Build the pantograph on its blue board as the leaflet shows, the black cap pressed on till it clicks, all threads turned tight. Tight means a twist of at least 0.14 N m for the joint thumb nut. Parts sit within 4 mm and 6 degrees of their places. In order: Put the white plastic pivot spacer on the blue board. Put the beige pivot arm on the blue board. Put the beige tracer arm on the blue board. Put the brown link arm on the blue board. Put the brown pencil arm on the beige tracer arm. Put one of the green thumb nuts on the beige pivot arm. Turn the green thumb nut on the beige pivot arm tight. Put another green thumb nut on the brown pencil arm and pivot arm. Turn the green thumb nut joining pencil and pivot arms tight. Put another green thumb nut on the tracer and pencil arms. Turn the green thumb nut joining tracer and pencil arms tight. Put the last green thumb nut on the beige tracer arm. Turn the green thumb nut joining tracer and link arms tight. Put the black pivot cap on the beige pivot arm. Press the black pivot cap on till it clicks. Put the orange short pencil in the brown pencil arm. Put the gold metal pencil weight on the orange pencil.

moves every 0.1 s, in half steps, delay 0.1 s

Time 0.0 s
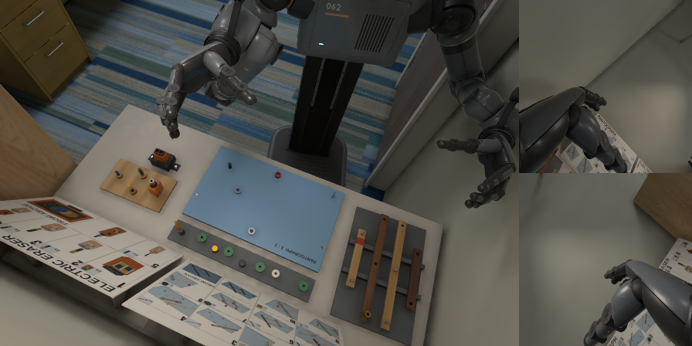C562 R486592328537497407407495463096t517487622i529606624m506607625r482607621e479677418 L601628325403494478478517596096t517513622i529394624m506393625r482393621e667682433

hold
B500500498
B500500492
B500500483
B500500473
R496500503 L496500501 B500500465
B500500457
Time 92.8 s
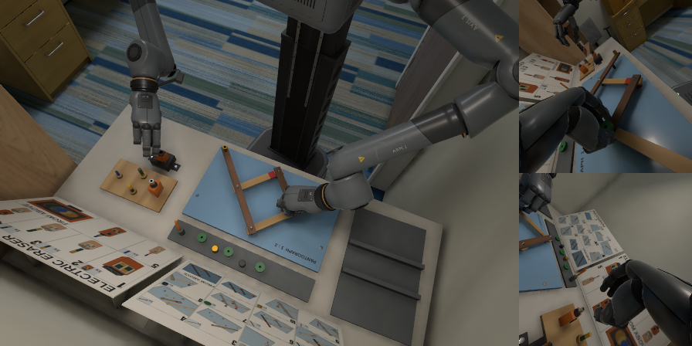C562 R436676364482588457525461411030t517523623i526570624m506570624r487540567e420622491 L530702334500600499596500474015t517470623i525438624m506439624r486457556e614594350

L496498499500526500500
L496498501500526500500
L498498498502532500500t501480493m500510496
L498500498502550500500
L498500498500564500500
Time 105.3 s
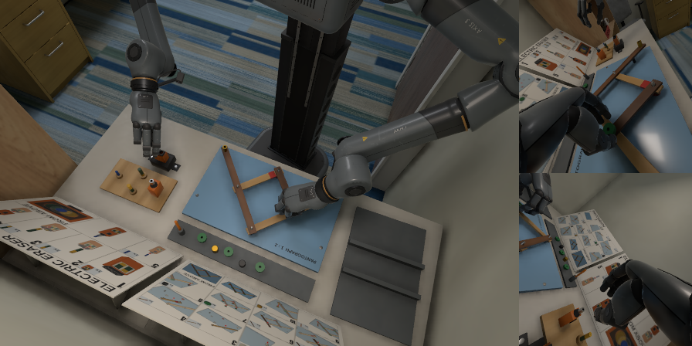C562 R436675364482588457525461411030t517523623i526570624m506570624r487540567e419622491 L530700334501600501599499514029t517476624i526430625m506430625r487460566e621598356

L499500496498442500500
L497500496498424500500
L499502496498404498500
L505500495498396498500
L506500497498394498500
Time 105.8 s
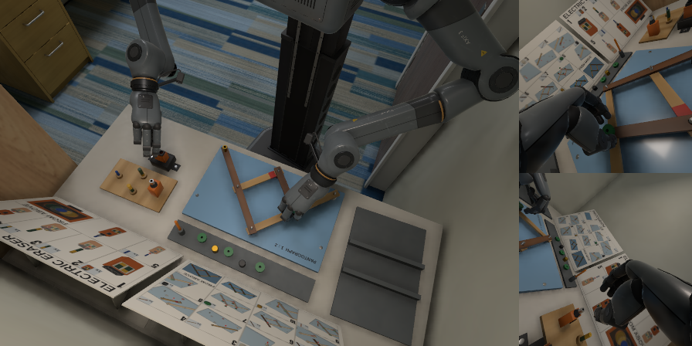C562 R436675364482588457525461411030t517523623i526570624m506570624r487540567e419622491 L530700334500600502566499575029t517476624i526430625m506430625r487460566e627621378

L502502498497394496500e430608579
L500504498497396496500
L500506500500398498500
L502508500500396498500e388570535
L500508502499396496500e380556523
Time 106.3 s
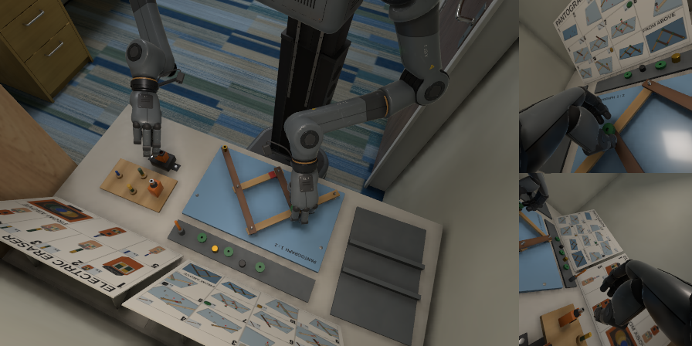C562 R436675364482588457525461411030t517523623i526570624m506570624r487540567e419622491 L531701333499600501476499597029t517476624i526430625m506430625r487460566e609648399

R500500500 L498508502501406496500e387540513
L499506504502444498500
L498502502502480498500
L502500502
hold
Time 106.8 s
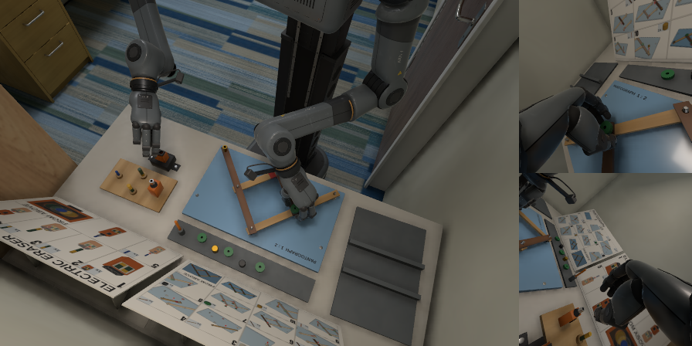C562 R435676364482588457525461411030t517523623i526570624m506570624r487540567e420622491 L531702334500600500429500570029t517476624i526430625m506430625r487460566e588657402

hold
Li500502500m500501500
L498502500500502498500t500495500i499506500m500505500
L500502500m500505500
L502500500500504500500t500495500i499506500m500505500
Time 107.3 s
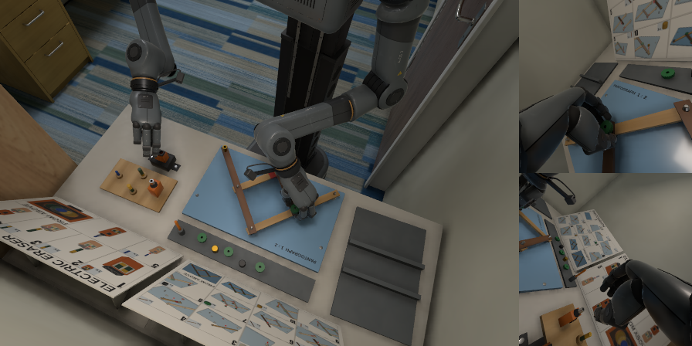C562 R436676364482588457525461411030t517523623i526570624m506570624r487540567e420622491 L531703334501600500429500571024t516474624i525434625m506433625r487460566e588657402

L502500502500504500500t500495500m500506500
L500500502500504500500t500499500m500501500
L500502500500506500500t501488497i499507498m500505498r500500499
L500502500500514500500t502478492i499512495m500509495r500500497
L500502500500526500500t502475491i499514495m500511495
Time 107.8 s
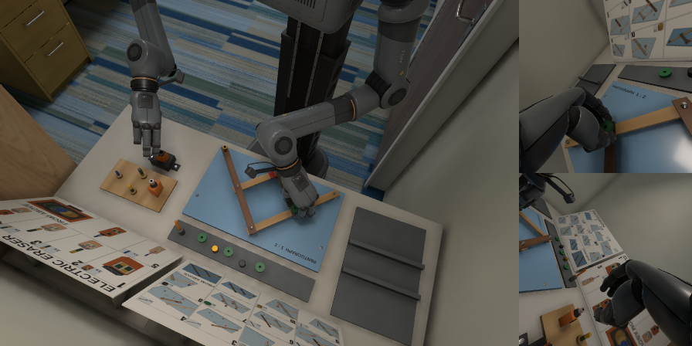C562 R436676364482588457525461411030t517523623i526570624m506570624r487540567e420622491 L531703334501600500433500574017t517471624i525437625m506437625r487460566e589657402

L500500500500548500500t502478492i499513495r500500497
L502500500500568500500t501475491i499516495m500513494r500500497
L502500500500578500500t501478492i499514495m500512495r500500497e589458477
L502500500500580500500t501477491i499514495r500500497
L502500500500580500500t501480493i499512496m500511496r500500497
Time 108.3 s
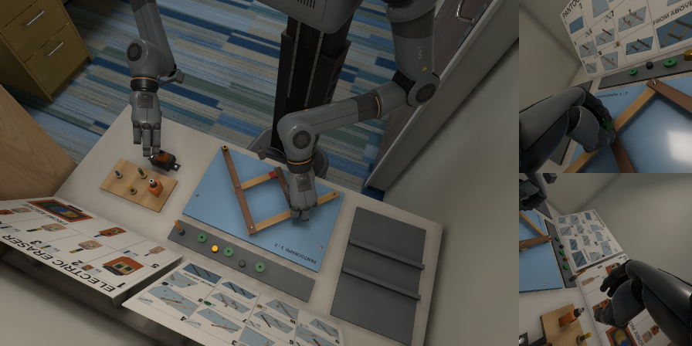C562 R436675364482588457525461411030t517523623i526570624m506570624r487540567e420622491 L531702334501600500481500598015t517469623i525439625m506437624r487460561e604651399

L500500500500578502500t501481494i499511496m500509496e577436462
L500500500500578502500r500499498
L500500500500580500500t501482494
L502500500500580500500
L502500500500578502500t500482494i499510497r500499499e534410427
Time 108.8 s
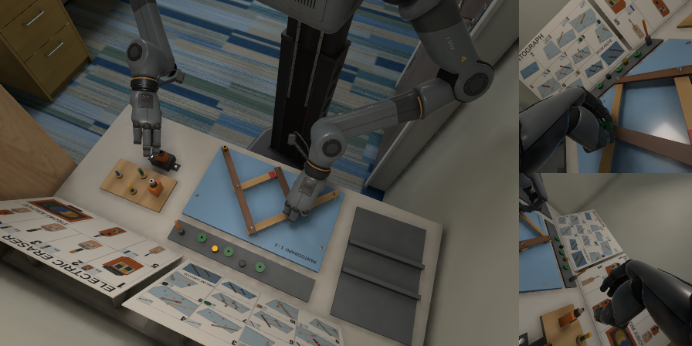C562 R436675364482588457525461411030t517523623i526570624m506570624r487540567e419622491 L531702334502600499552500585015t517470623i525439625m506437624r487459557e623634388

L500500500502578502500
L500500500502578502500t501480493i499511496r500498499
L500500498502576502500
L500500498502570502500e469412416
L501498496500560500500t503478493m500510497e462428429
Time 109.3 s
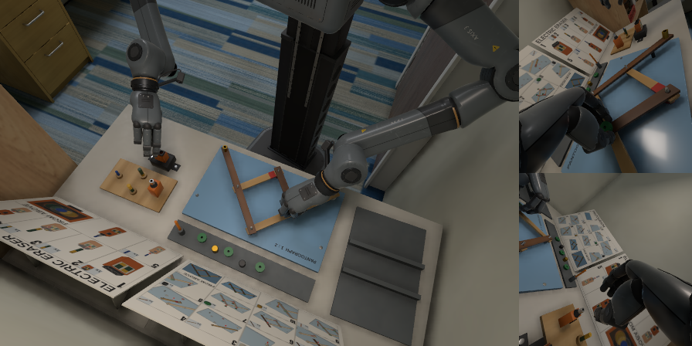C562 R436675364482588457525461411030t517523623i526570624m506570624r487540567e419622491 L530702334501600499595499530015t516470623i525440624m506438624r486457556e626609367

L499498496500552500500t503477492m500510496e462438442
L499500496500546500500
L500500500500494500500
Lt500477492i499513496
hold
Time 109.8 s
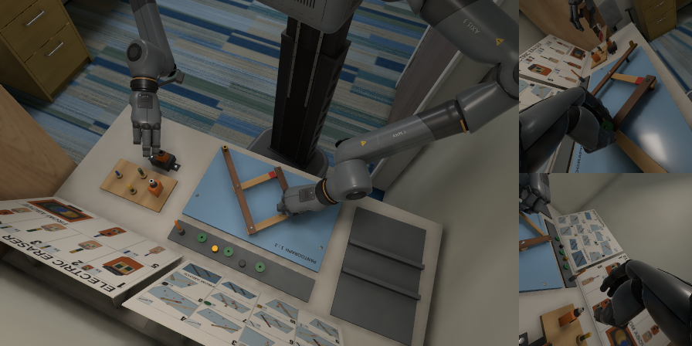C562 R435676364482588457525461411030t517523623i526570624m506570624r487540567e420622491 L530702334501600499600499504015t517470623i525439624m506438624r486457556e619597355

hold
hold
L496500499502516500500
L498498498502530500500t502479493i499511496e465464461
L497498496500524500500
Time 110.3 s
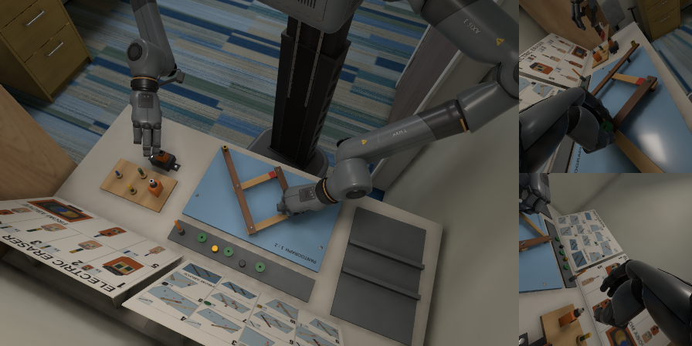C562 R436675364482588457525461411030t517523623i526570624m506570624r487540567e420622491 L530702334501600499600499500015t517470623i525439625m506438624r486457556e619597355

Lt500480494m500508497
Li499512496m500507497
Lt499480494
Lt499485496i499509497m500505498
L498498500502498500500t500495499i500503499m500502499
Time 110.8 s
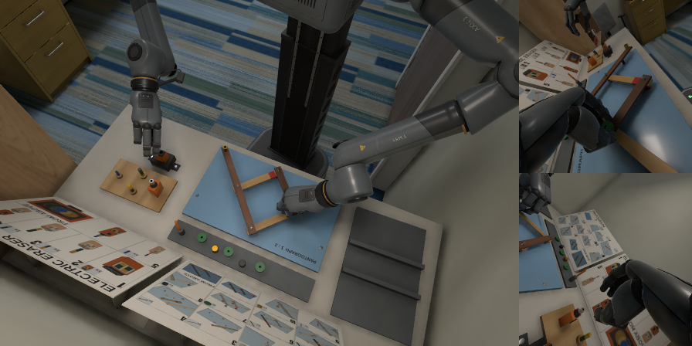C562 R436675364482588457525461411030t517523623i526570624m506570624r487540567e420622491 L530702334500600499600500493016t518471624i525438625m506439624r486457556e616594352

L498498500502496500500t500501500i500499500m500499500
L498498500500492500500i500498500m500499500
L498496500500488500500t500501500i500497500m500498500
L498494502500474500500t500501500i500497500m500497500
L498494502500460500500t500505499i501493500m500494500r500501502
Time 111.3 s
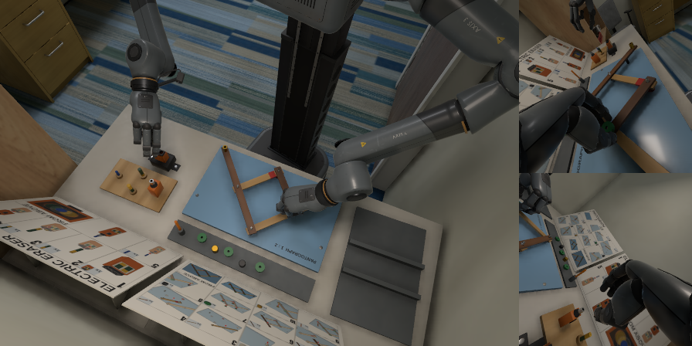C562 R436675364482588457525461411030t517523623i526570624m506570624r487540567e420622491 L530701333501600500600499502021t518474624i525436625m506436624r486457556e618595353

L500494502500450500500t499504499r500501505
L500496500498436500500i500497499r500501505
L500498500498424500500t499499500r500501505
L502500498498414500500r500501505
L502500498498410498500r500501504
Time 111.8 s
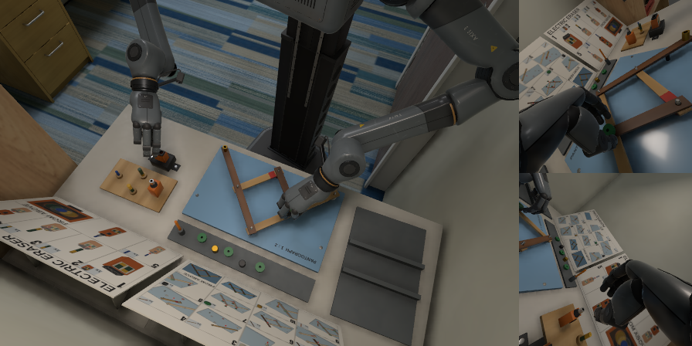C562 R436675364482588457525461411030t517523623i526570624m506570624r487540567e419622491 L530700334500600501583499556030t517477623i526430624m506431624r487459563e627613371

L502504500498408498500r500501503e469608589
L500508500498408498500
L500510500500408498500
L500510502500412498500e423580550
L498506502500442498500
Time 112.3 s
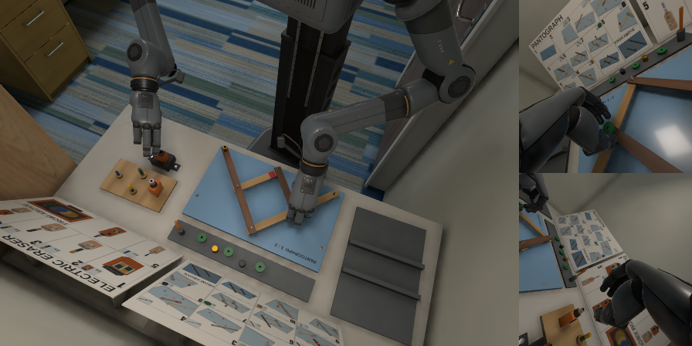C562 R436675364482588457525461411030t517523623i526570624m506570624r487540567e419622491 L531702333500600501511499599029t517476623i526430624m506431624r487460566e618640393

L496504503500478498500
L498502502
hold
Lt500499500m500502500
L498500502500502500500t500496500i499506500m500505500
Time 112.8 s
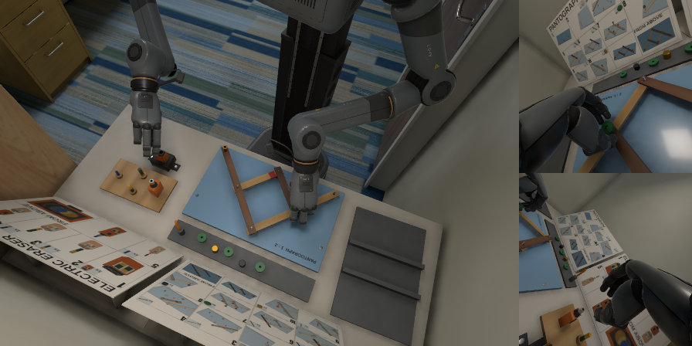C562 R436675364482588457525461411030t517523623i526570624m506570624r487540567e419622491 L531702334501600500494500600029t517476623i526430624m506431624r487460566e611647397

Li499509500
L500500502500504500500t500496500i500503500m500505500
Lt500497500i500504500m500505500
L500502500500504500500t499501500i500499500m500501500
L500502500500506500500t500491498i500504499m500504498r500500499
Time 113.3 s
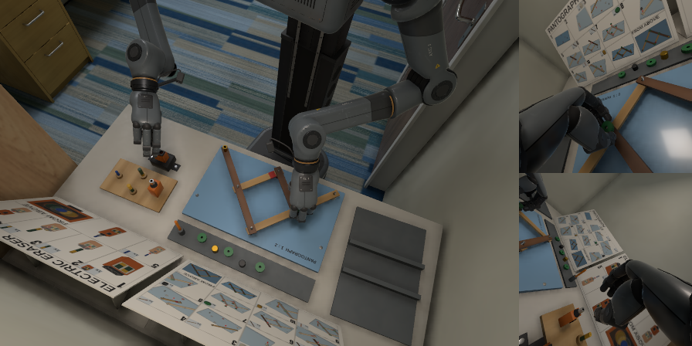C562 R436675364482588457525461411030t517523623i526570624m506570624r487540567e420622491 L531702334501600500496500600019t517472624i525437624m506437625r487460566e612646397

L500500500500514500500t502479493i499509497m500509496r500500497
L500500500500524500500t503471489i499514495m500513494
L500500500500546500500t502475490r500500497
L500500500500566500500t501482494i499510497m500511496r500500497e556438458
L500498500500576502500t502481494i499511497r500500497
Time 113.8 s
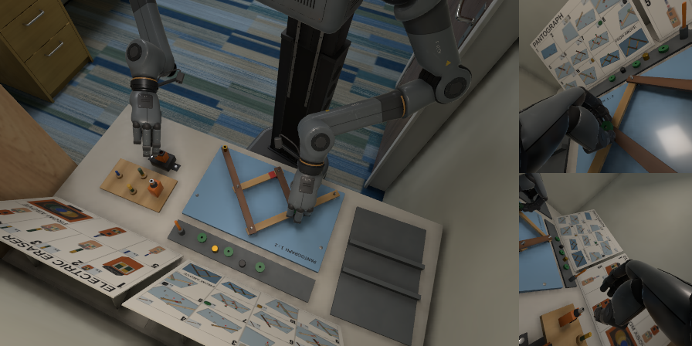C562 R436675364482588457525461411030t517523623i526570624m506570624r487540567e420622491 L531702334501600500523500597014t517469623i525438624m506437624r487460563e617642394

L500498500502578502500t502477492i499512496m500513494r500500497
L500500500502572502500t503474490i499513495m500514493r500500497
L500498500500564502500m500514494
L500498500500552500500i499512496m500513495r500499498
L500498500500540500500t501475491m500512495
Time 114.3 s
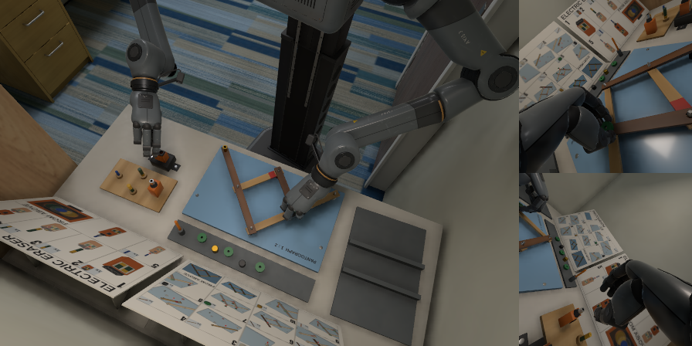C562 R436675364482588457525461411030t517523623i526570624m506570624r487540567e420622491 L531702334501600499578500563014t519470623i525439624m506438624r487460558e628622379

L498500500502536502500r500499499
L498500500502534502500t499476491m500511495r500499499
L500498498500526500500t499477492i499511496m500510496r500499499
L500500498500518500500t498478492m500509496r500499499
L498500500500494500500t498479492
